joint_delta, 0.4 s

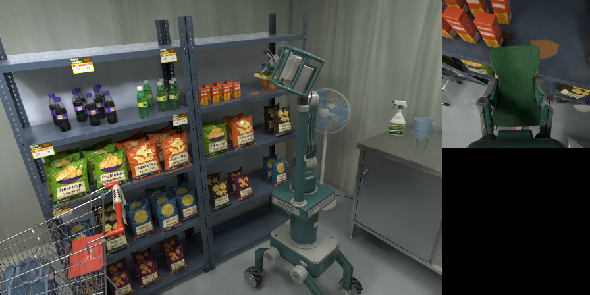R joints 24 -6 63 24 79 154, 428 -89 1472, 76 11 -64, 14 -99 0, 42. Base. Camera -872 1312 1782, 72 -57 -39, -64 -77 -6

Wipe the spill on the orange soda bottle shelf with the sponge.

R483518501485492508498
